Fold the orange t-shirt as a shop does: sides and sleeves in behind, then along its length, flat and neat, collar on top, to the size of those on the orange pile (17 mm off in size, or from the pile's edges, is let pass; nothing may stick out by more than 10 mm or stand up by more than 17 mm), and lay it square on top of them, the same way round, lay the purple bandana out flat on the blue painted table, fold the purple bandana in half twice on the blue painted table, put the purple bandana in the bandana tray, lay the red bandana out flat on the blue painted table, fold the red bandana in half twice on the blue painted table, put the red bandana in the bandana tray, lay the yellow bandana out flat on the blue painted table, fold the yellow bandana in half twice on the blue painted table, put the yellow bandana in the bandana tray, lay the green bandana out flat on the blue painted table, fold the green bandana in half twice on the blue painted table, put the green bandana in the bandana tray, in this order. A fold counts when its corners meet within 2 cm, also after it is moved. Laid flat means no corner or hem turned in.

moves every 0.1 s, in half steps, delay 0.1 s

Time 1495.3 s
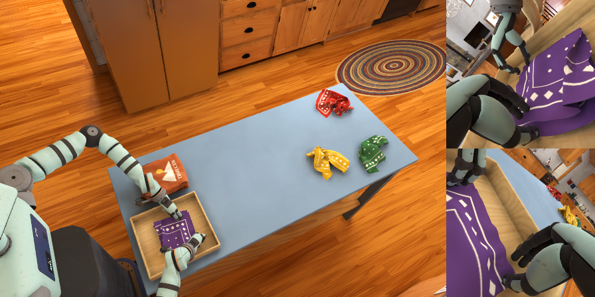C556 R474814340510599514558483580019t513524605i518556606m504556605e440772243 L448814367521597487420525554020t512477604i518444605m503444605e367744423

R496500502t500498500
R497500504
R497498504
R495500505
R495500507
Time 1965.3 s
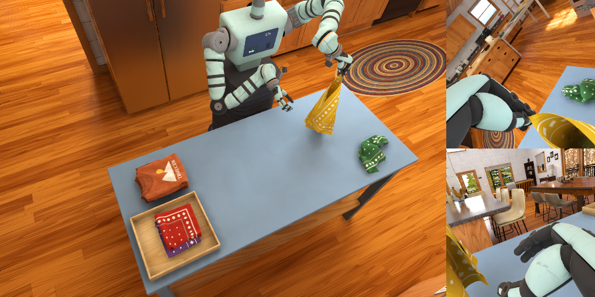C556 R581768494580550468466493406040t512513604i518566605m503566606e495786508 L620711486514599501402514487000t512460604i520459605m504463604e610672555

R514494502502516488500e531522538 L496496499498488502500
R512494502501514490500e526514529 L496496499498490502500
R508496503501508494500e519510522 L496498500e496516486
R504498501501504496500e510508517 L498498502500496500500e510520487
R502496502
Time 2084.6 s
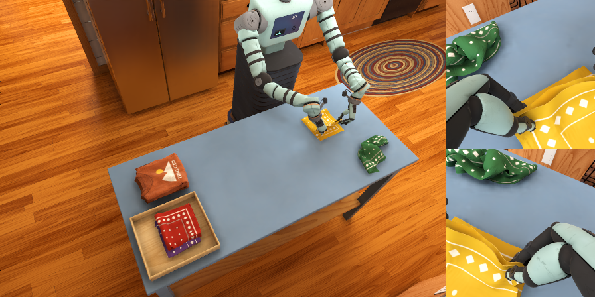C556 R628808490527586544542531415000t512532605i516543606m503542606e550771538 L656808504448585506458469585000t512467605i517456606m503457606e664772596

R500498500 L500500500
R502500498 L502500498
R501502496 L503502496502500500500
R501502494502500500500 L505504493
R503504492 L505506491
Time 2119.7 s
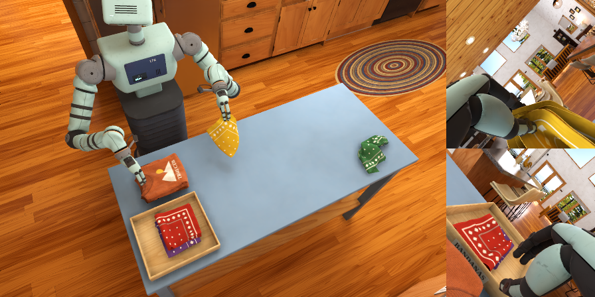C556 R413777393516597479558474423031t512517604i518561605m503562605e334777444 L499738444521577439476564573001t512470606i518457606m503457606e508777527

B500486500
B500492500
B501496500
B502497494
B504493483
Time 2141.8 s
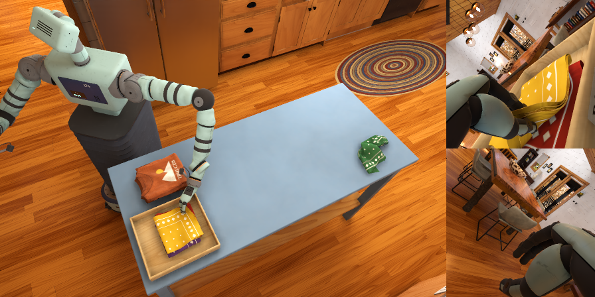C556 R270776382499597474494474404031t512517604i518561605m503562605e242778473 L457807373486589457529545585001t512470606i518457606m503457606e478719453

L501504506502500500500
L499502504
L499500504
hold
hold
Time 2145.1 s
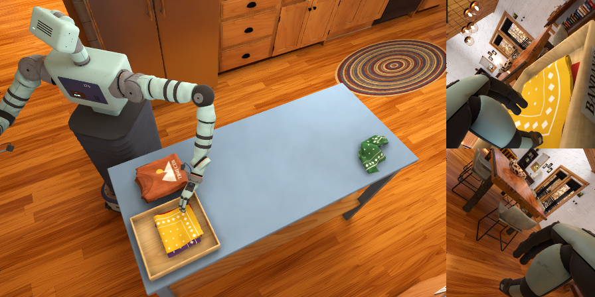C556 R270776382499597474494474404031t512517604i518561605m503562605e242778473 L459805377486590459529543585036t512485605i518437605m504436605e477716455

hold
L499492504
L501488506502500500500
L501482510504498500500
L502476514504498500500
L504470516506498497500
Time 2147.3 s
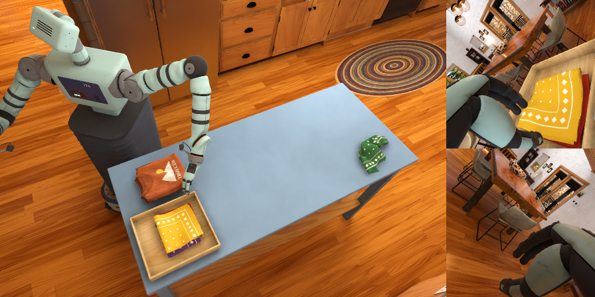C556 R270776382499597474494474404031t512517604i518561605m503562605e242778473 L463784389493596473523528593036t512485605i518436605m504436605e471691466

B495506500
B491510500
B488514500
L504498503500500500500 B485517500
B482520500
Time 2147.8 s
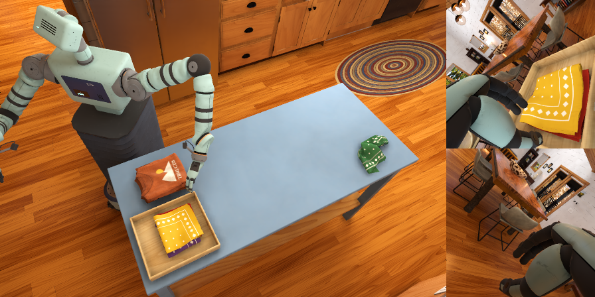C556 R275777385499597474494474404031t512517604i518561605m503562605e247778476 L467784392493596473523528593036t512485605i518436605m504436605e476691469

B480524500
B477527500
B474530500
B472533500
B470535500
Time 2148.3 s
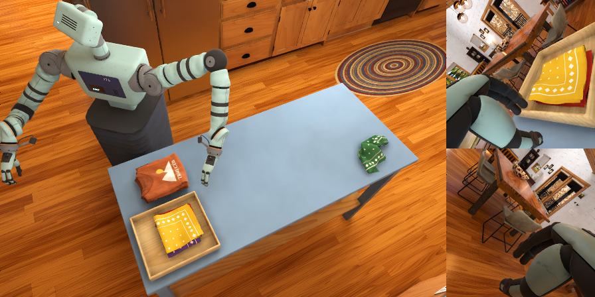C556 R291777393499597474494474404031t512517604i518561605m503562605e263778484 L484784400493596473523527593036t512485605i518436605m504436605e492691478

B467537500
B464540500
B463543500
B461545500
B459547500
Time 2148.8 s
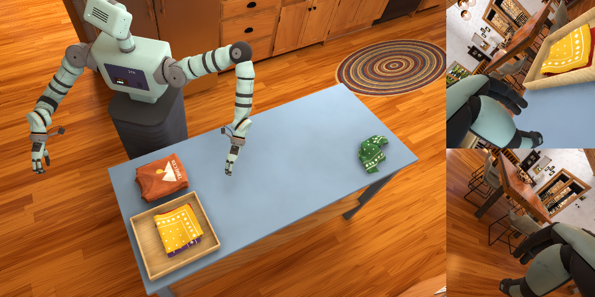C556 R316777407499597474494474404031t512517604i518561605m503562605e288778497 L509784413493596473523527593036t512485605i518436605m504436605e517691491

B458549499
B457550499
B455551500
B454553500
B453554500
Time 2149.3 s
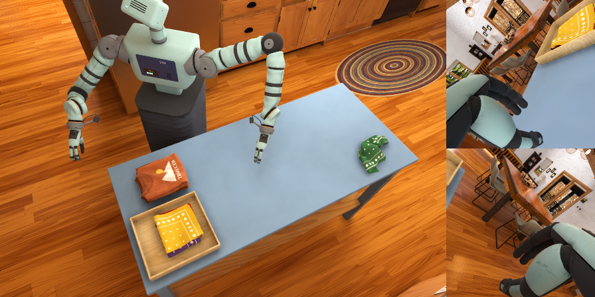C556 R349777423499597474494474404031t512517604i518561605m503562605e320778514 L541784430493596473523527593036t512485605i518436605m504436605e549691507

B453554500
B452555500
B452556500
B452556500
B452556500
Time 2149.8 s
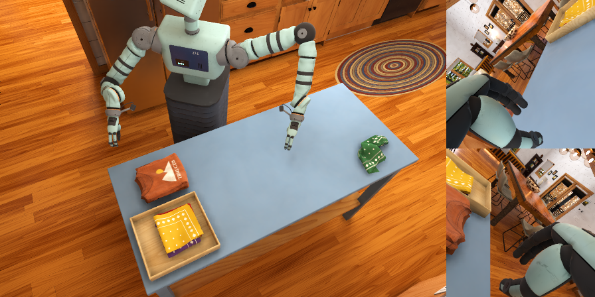C556 R385776442499597474494474404031t512517604i518561605m503562605e356778532 L577784448493596473523527593036t512485605i518436605m504436605e585691526

B452555500
B452554500
B453554500
B454553500
B455552500
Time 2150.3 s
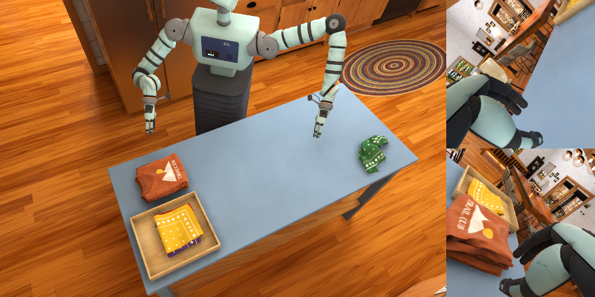C556 R421776461499597474494474404031t512517604i518561605m503562605e393778551 L613784467493596473523527593036t512485605i518436605m504436605e621691544

B456550499
B458549499
B459547500
B460545500
B462543500
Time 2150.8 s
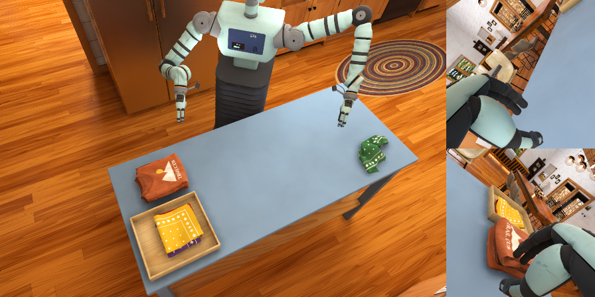C556 R453776478499597474494474404031t512517604i518561605m503562605e425778568 L646784484493596473523527593036t512485605i518436605m504436605e654691561

B465541500
B467538500
B469536500
B471533500
B474530500
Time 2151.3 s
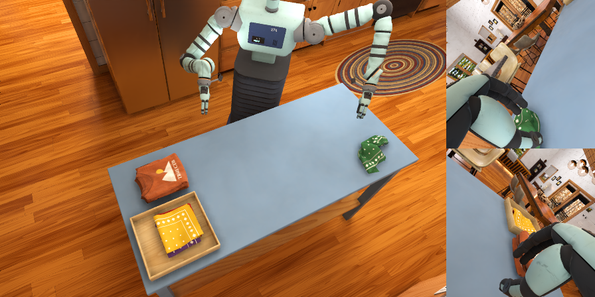C556 R480776491499597474494474404031t512517604i518561605m503562605e451778582 L672784497493596473523527593036t512485605i518436605m504436605e680691575

B477527500
B479524500
B482520500
B485517500
B488514500
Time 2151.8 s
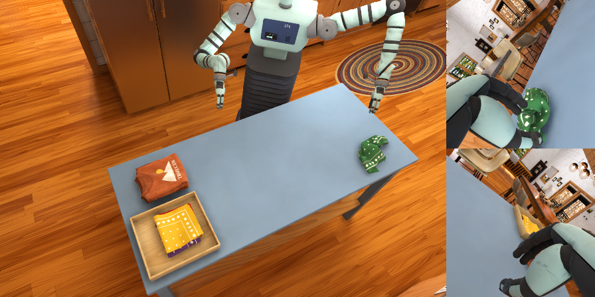C556 R497776500499597474494474404031t512517604i518561605m503562605e468778591 L689784506493596473523528593036t512485605i518436605m504436605e697691583

B491511500
B494507500
B497504500
hold
hold
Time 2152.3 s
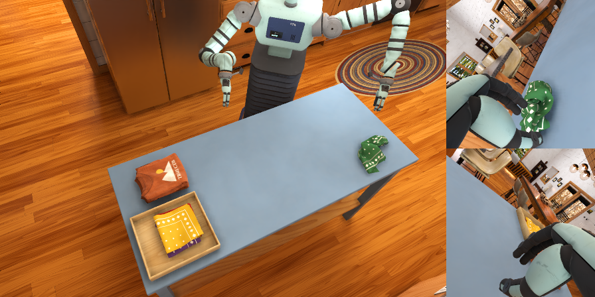C556 R503776503499597474494474404031t512517604i518561605m503562605e475778594 L696784509493596473523528593036t512485605i518436605m504436605e703691587

hold
hold
hold
hold
L504498498502498500500
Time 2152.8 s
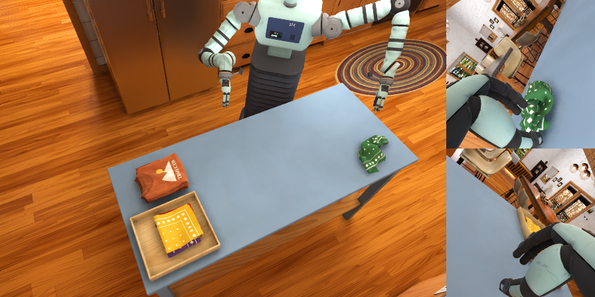C556 R503776503499597474494474404031t512517604i518561605m503562605e475778594 L695784509493596473523527593036t512485605i518436605m504436605e703691587

L514504486504494498500
L529510470508488497500
L543514454512480497500e518538484
L555516443516472496500e522550479
L560516434522466497500e518558468
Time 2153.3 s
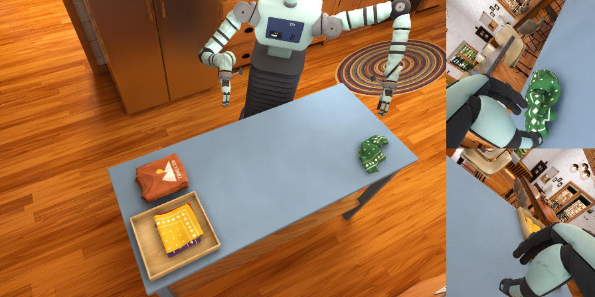C556 R503776503499597474494474404031t512517604i518561605m503562605e475777594 L700786504496597478517522596036t512485605i518436605m504436605e706696584

L558512430524462499500
L549504427527458503500
L536498429529456506500
L516492437531456508500
L497484446531458510500e474544425
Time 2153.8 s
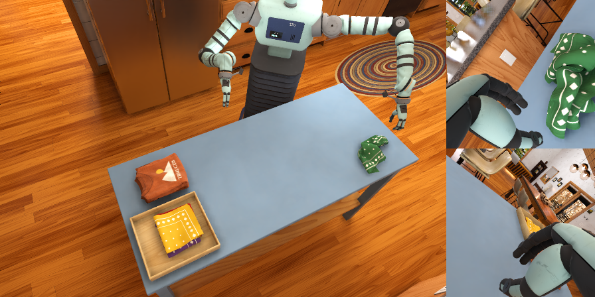C556 R503776503499597474494474404031t512517604i518561605m503562605e475778594 L715791484498600503479496598036t512485605i518436605m504436605e708712571

L482476456530464512500
L471470465528470511500
L467468474525476509500
L468470482519484508500
L473476491515490506500
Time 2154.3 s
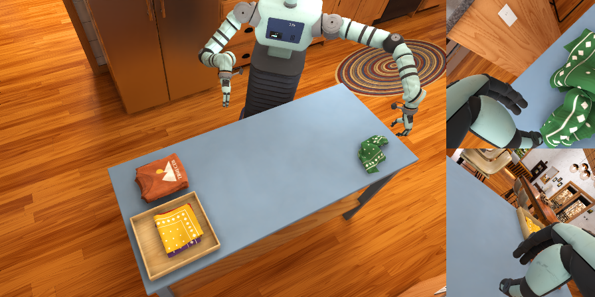C556 R503776503499597474494474404031t512517604i518561605m503562605e474778594 L710785473482594528452467581036t512485605i518436605m504436605e700721552

L484482498508494503500
L492490501
L496494502500500500500
L498496502
hold
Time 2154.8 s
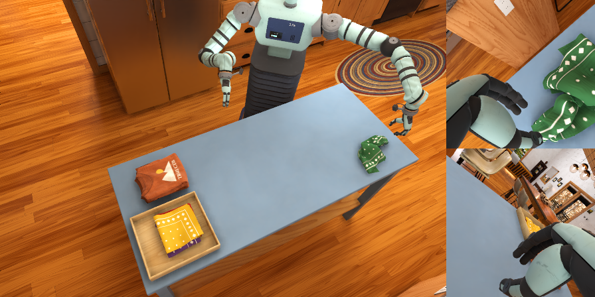C556 R503776503499597474494474404031t512517604i518561605m503562605e474778594 L706782471477591534449459576036t512485605i518436605m504436605e696721548

hold
L498498502
L499502504502498498500
L497510504504498498500
L494516503504498498500
L494520503503498496500
L495524505505496493500
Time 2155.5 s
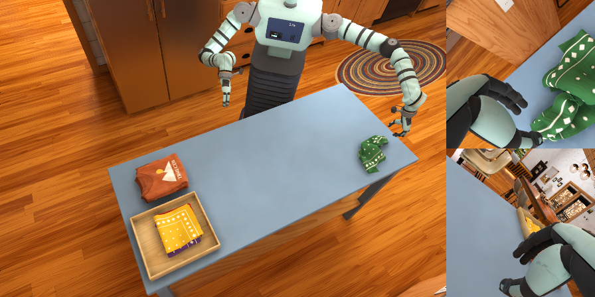C556 R503776503499597474494474404031t512517604i518561605m503562605e474778594 L706785471478591536448458574036t512485605i518436605m504436605e695723547

L493526505505496493500
L493528505505498493500
L495528505505498495500
L495526505503496496500
L495524505503498496500
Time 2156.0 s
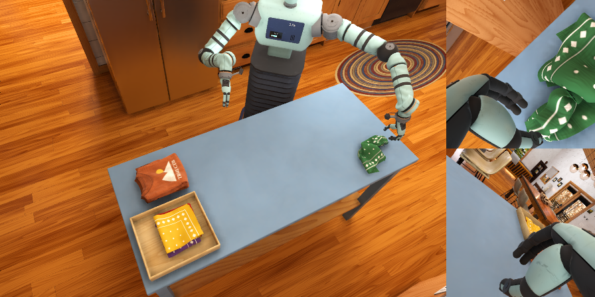C556 R503776503499597474494474404031t512517604i518561605m503562605e474778594 L705793472482590540443458571036t512485605i518436605m504436605e693726544

L495520505
L497518504
L499516504
L499514504
L497514504
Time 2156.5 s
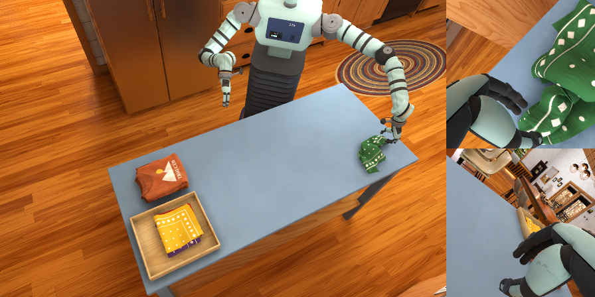C556 R503776503499597474494474404031t512517604i518561605m503562605e474778594 L704800473483590541442457569036t512485605i518436605m504436605e692730543

L497514504
L499514504
L499510504
L499508504
L499506504
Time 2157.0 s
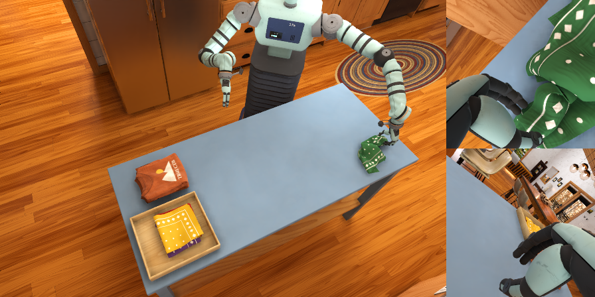C556 R503776503499597474494474404031t512517604i518561605m503562605e474778594 L704805473483590541442457569036t512485605i518436605m504436605e691732542

hold
L498498502500498500500
hold
hold
L497496504
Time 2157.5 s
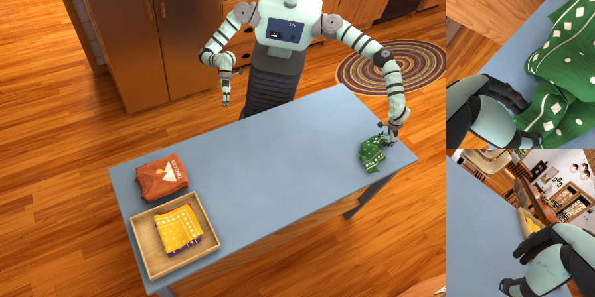C556 R503776503499597474494474404031t512517604i518561605m503562605e474778594 L704806473483590541441457569036t512485605i518436605m504436605e691733542

L497496506
L497496508500502498500
L495496509
L495496509
L495496509
